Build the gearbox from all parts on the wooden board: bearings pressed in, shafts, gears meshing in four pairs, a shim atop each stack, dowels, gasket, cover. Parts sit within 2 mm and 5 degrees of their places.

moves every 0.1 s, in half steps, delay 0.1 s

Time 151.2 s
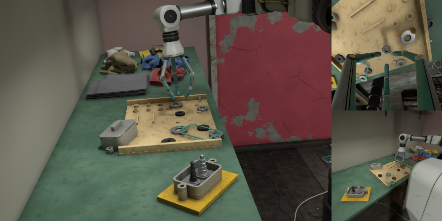C522 R502628621508599489579501561041t500473699i524513699m477513699e582551656

R489520635497476501500
R490522636497476501500
R491524634498476499500
R491526631498476499500
R492530618497478501500
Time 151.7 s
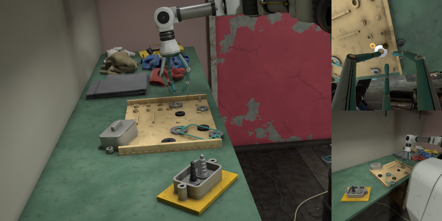C522 R500633649511599487567503574041t500473699i524513699m477513699e582553657

R497534599499482502500
R500532564499488502500
R502528530502494501500
R502518508
R503508499
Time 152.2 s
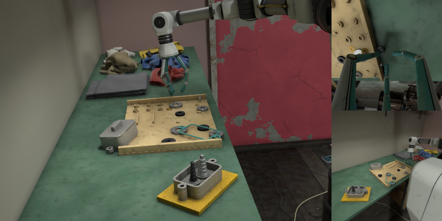C522 R500640663512598486561504579041t500473699i524513699m477513699e579556655

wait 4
R502496497
hold
R502494497
hold
hold
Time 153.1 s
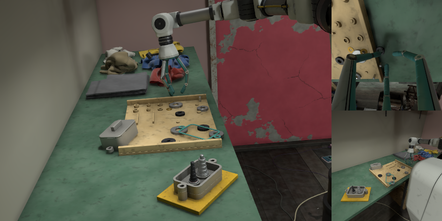C522 R500640663511599487561503579041t500473699i524513699m477513699e579556655

R502496497
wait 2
R502510497
R500522496
R500528496
R500524496
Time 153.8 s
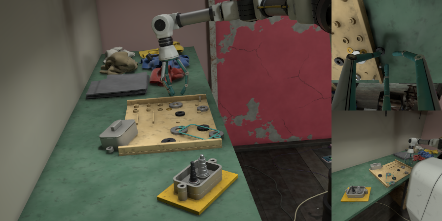C522 R500643662511598487561503579041t500473699i524513699m477513699e579557655

R502512497
R503504499
R498498506
R495498516
R492496521
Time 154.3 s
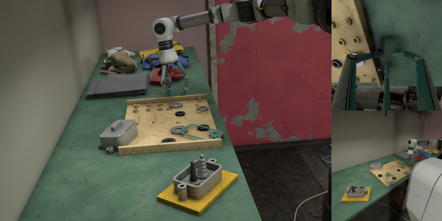C522 R499645663511598487561503579041t500473699i523513699m477513699e578558654

R492496524
R495496518
hold
hold
hold
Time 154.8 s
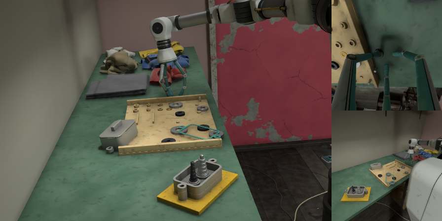C522 R498645667511599487561503579041t500473699i523513699m477513699e575558653

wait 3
R500484496
R497474493
R494468487505510503500
R494472480512522507500e520482513
R495478473517532511500
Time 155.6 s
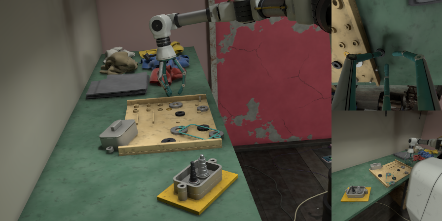C522 R496641666509599489564502576041t500473699i523513699m477513699e577556654

R496482472519538512500
R496488469516536512500
R493494470514532511500
R496504476509520508500
R497512486505510503500
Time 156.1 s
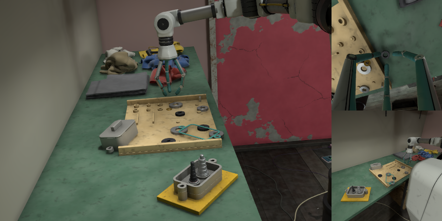C522 R494640661500600499580500559041t500473699i523513699m477513699e583554657

R500512493
hold
hold
hold
R503508499
R501518498
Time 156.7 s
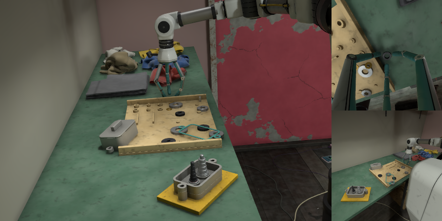C522 R494642661500600500581500558041t500473699i523513699m477513699e583554657

R501524498
R501520498
hold
hold
R502498497
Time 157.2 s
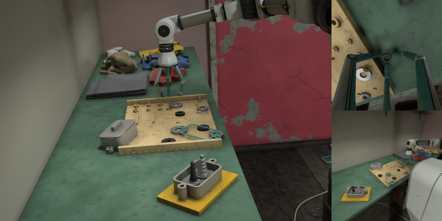C522 R494646661500600500581500558041t500473699i523514699m477513699e582556656

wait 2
Rt500504500i496498500m504498500
hold
Rt500504500i496498500m504498500
Rt500504500i496498500m504498500
Rt500504500i496498500m504498500
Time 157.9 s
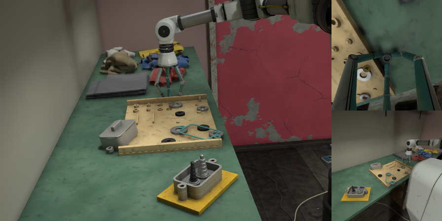C522 R494646661500600500581500558031t500478699i519511699m481511699e582556656

Rt500504500i496498500m504498500
Rt500504500i496498500m504498500
Rt500501500i499499500m501499500
Rt500504499i494496498m506496498
Rt500508497i488493496m512493496
Rt500511496i486492495m514492495
hold
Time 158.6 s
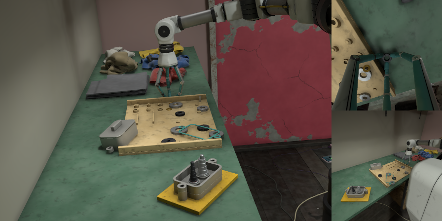C522 R494646661500600500581500558024t500482699i516510699m484510699e582556656

R501490498m513492495
R503476499t500509497m513491495
R503452492
R504428479
R505416454500498500500
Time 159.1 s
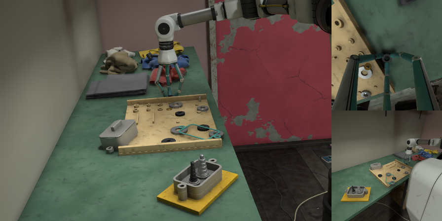C522 R494641660500600500581500559024t500482698i516510699m484510699e583554657

R509418423500496500500
R512432391
R512446373500496500500e490482496
R513456364500496500500e485486493
R514464362501494498500e474486488
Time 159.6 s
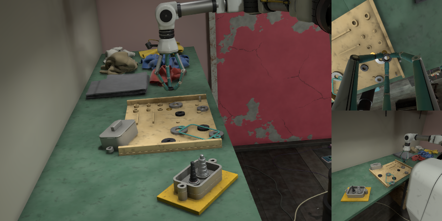C522 R495627640499600500580500560024t500482698i516510699m484510699e583550657

R515470360
R515476360498496499500
R513476359498496499500
R513478359498494499500
R513480359
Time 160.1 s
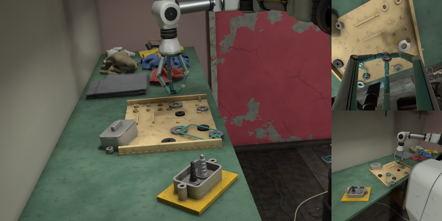C522 R497622611500600501577500563024t500482698i516510699m484510699e575548653

R513482359498496499500
R515482360500496500500e439492457
R513482359500496500500e437490453
R514482358500494500500e433488446
R514484358
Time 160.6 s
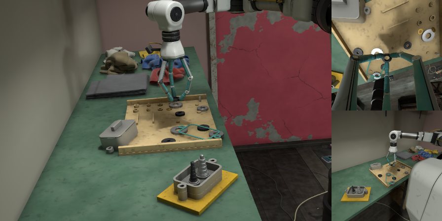C522 R499619582500600501575499566024t500482698i516510699m484510699e562546644

R513484359497494501500
R513484359
R515486360497496501500
R514486358500496500500
R513488359500496500500e435490412
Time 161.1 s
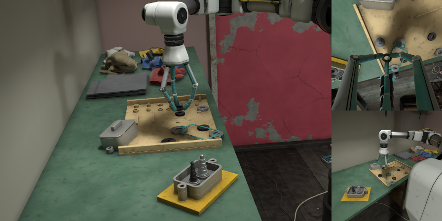C522 R501617553500600500573500568024t500482698i516510699m484510699e547545629

R514488358500494500500
R515488360
R515488360500494500500
R513488359
R514490358499496502500
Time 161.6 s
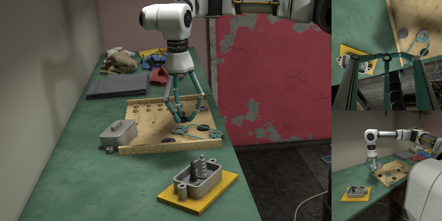C522 R503615525500600501571499571024t500482698i516510699m484510699e534543607

R514492358499496502500
R516494359497496501500t500508498m514492495
R515496360497494501500
R514500362
R512510375499496502500
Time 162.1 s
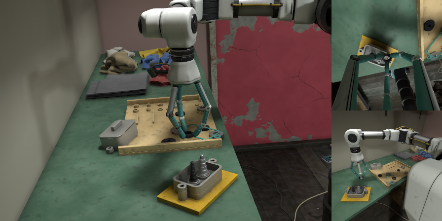C522 R505614496500600500568500573024t500482699i516509699m484510699e527543582

R511524400
R508534434500498500500
R505536465
R501528487
R502514497499500502500
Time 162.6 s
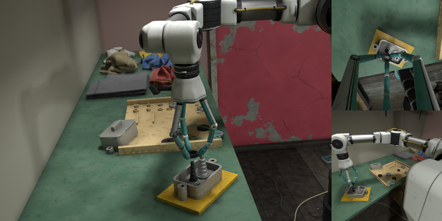C522 R506620482501600500567500574024t500482699i516509699m484510699e526546569

hold
hold
hold
Ri487493495m513491495
hold
R501500498
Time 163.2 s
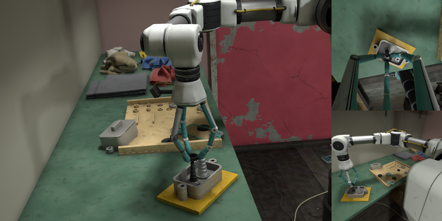C522 R507621482500600500567500574024t500482699i516509699m484509699e526547569

hold
hold
R502504501498514499500
R503508502496524500500
R503522502496524500500
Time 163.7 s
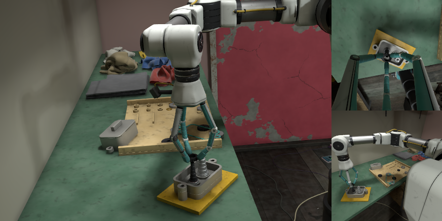C522 R506621482500600499570501572023t500482699i515509699m484509699e526547570

R503536499
R501550498498506499500
R502558497
R501552498
R503542499
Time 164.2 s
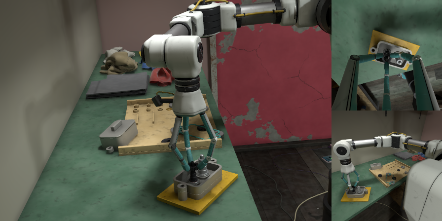C522 R507630482501600497576501565023t500482699i515509699m484509699e526553571

R501530498
R501524498
hold
R504508498
hold
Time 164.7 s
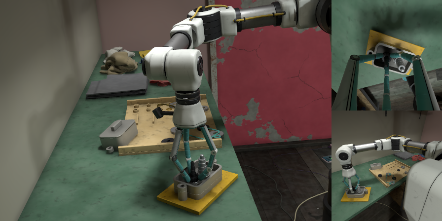C522 R506636482501600497576502565023t500482699i515509699m484509699e526555571

hold
R501498498
Ri489493496
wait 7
Rt500505499i494496499m507496498
R504504498500502500500t500501500i500500501m500500501
Rt500499500i501500500m499500500
R504504498502500501500t500498500i501501500m499501500
R501498498t500498500i501501499m498501499
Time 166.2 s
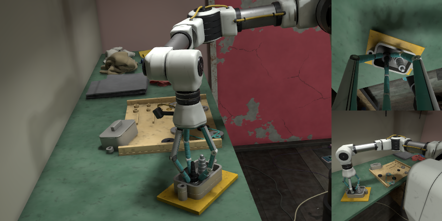C522 R507636482501600497576502564027t500480699i517510699m482510700e526556571

R502490497t500497500i502501500m498501500
R501476498t500492500i507504500m493504500
R503458502t500486500i512507500m488507500
R504432517500498500500t500483500i516509500m485509500
R505412536500496500500t500482500i517510500m484510500
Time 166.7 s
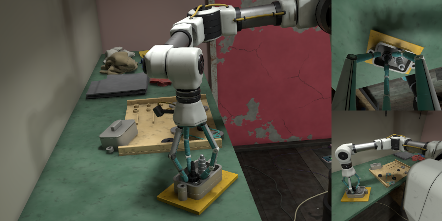C522 R507631483500600497576501565055t500465699i529517699m470517699e526552571

R510410567500494500500t500483500i516510500m484509500
R515422597t500483500i516509500m484509500
R518444618503494499500t500487500i512507500m488507500
R520464630503494499500
R522484634503494499500
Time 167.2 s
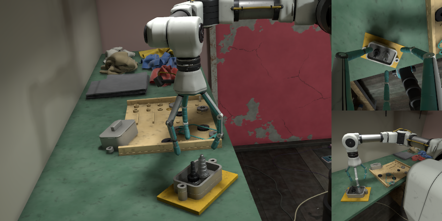C522 R509617499500600497574502568103t500442699i550529699m450529699e529545591

R521498636503494499500
R521508636503494499500
R521518636503494499500
R521524636503494499500
R522530634503494499500
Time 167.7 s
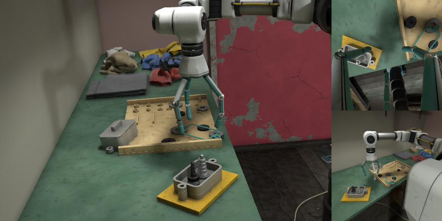C522 R513618528499600498571502571105t500441699i551530699m449529699e539546617

R521536632503494499500
R522542630503494499500e580516602
R521548629503494499500
R519552623503494499500
R517556608503494499500
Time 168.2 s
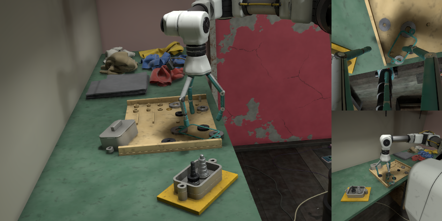C522 R517626556499600499567501574105t500441699i551530699m449529699e556550639

R515556585
R509548553
R506536525
R503522507
hold
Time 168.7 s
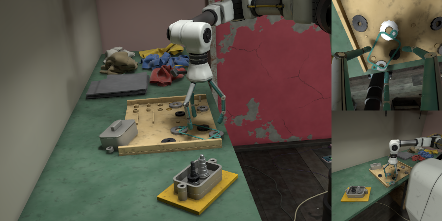C522 R520637570500600500566500575105t500441699i551530699m449529699e564554646

hold
hold
R500508496500498500500
R500518496
R500524496
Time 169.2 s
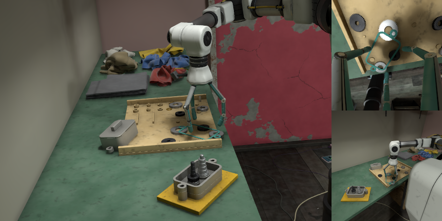C522 R520639570500600500565500576105t500441699i551530699m449529699e564555646

R499522497
hold
hold
hold
Rt500503500i497498500m503498500
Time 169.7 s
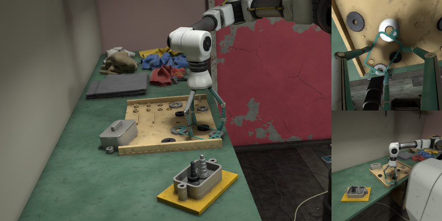C522 R519642570500600500565500576106t500440699i551530699m449530699e564556645

Rt500509500i492495500m507496500
Rt500512500i489493500m511494500
Rt500501500i497498500m503498500
R503500499t500504500i497497500m503497500
Rt500507500i494495500m506495500
hold
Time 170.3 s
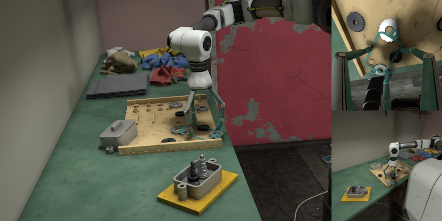C522 R519642570500600500565500576094t500444699i544527699m455528699e564556646

hold
R502486497
R498472492500502500500
R480456468500512500500e473482479
R459448441500524500500e446478454
R437454413502536501500
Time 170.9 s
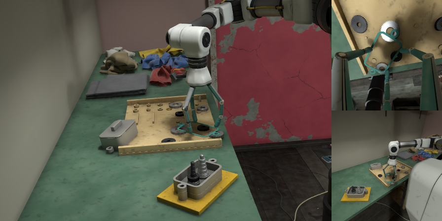C522 R517636566500600500569500572092t500444699i543527699m457528700e560554643

R424464395502542501500
R417478384500544500500
R415488380500544500500
R415498380500546500500
R415504380501546503500
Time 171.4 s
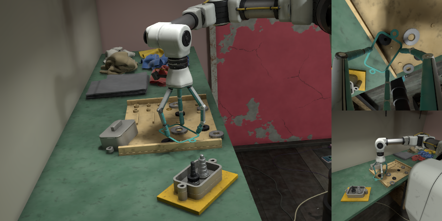C522 R499632544501600500588499548092t500444699i543527699m457527700e541553621

R414510382501546503500
R415516383500544504500
R417526384499544502500
R419534388498544503500
R431546402499540502500
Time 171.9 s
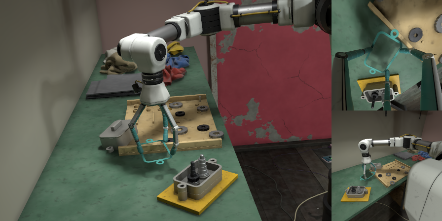C522 R481636520501600500599499517092t500444699i543527699m457527700e530557594

R445554423500534504500
R468552454501522503500
R483542478
R494524494
hold
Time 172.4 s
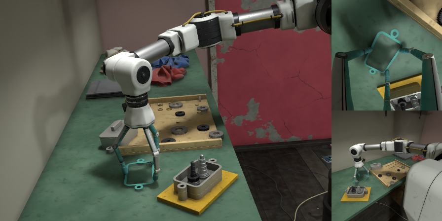C522 R473646511501600500600499501092t500444699i543527699m457527700e528562580

hold
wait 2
Rt500505500i499497500m501497500
Rt500501500i504500500m496500500
Rt500498500i508502500m493502500
Rt500497500i509502500m492502500
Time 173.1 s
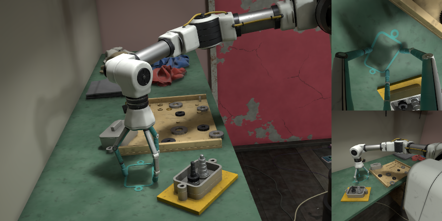C522 R473646511500600500600500501095t500444699i545528699m455528699e528562580

Ri508502500m492502500
Rm494502500
Rt500498500i503501500
hold
R502498497i501501500
R502496497m499500500
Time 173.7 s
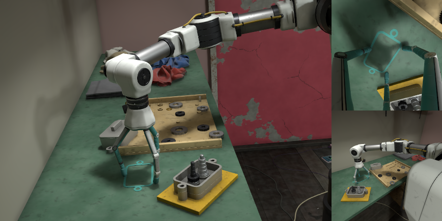C522 R473646510500600500600500501108t500441699i553530699m447530699e528562580

R502492497i499500500
R503486499i498499500m501500500
R503480499t500501500m502499500
R503478499
Ri499500500
Rm501500500
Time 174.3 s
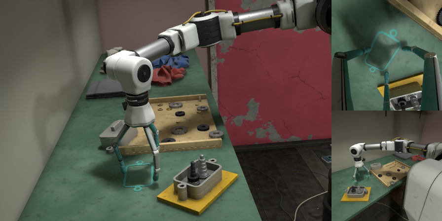C522 R473643510500600500600500501105t500441699i551529699m449529699e528561581

hold
R501496498
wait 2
R506486506t500506500i495497500m505497500
R510476518t500512500i490494500m510494500
R520466543t500512500i489494500m511494500
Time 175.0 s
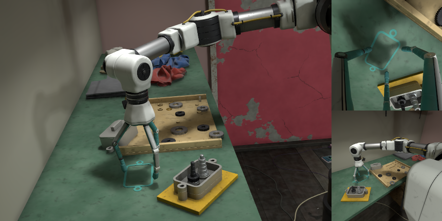C522 R474642511500600500600500501094t500447699i546527699m454527699e528560582

R531464571500498500500t500512500i489494500m511494500
R540466594500496500500t500504500i495497500m505497500
R547470610t500508499i491495499m509495499
R550476616500496500500t500502500i498499500m502499500e539482622
R550480619501496498500t500505500i495497500m505497500
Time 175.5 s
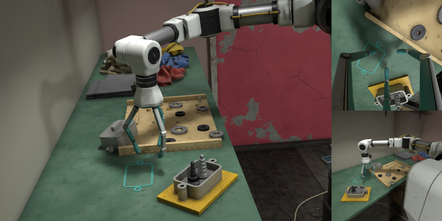C522 R481636530499600500600501503065t500461699i533519699m467519699e533556603

R552484620501494498500t500498501i502501501m498501501
R552488620t500499500
R552492620501494498500t500498500
R551496622
R550502619501494498500
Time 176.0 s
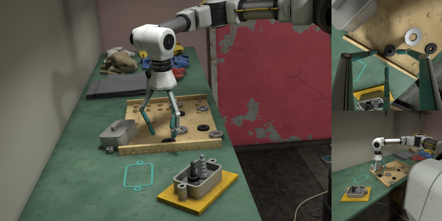C522 R492633555499600500600501507068t500459699i535520700m465520700e545554627

R550508616
R543518598499496497500
R535526576
R521530546501498498500
R511526521
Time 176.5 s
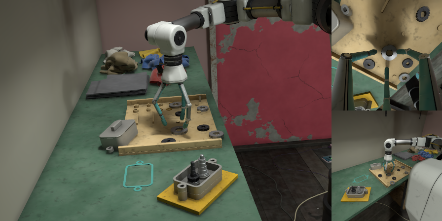C522 R500638575500600500600500510068t500459699i535520700m465520700e559555641

R504518505
hold
hold
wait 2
R500508496
R500518496
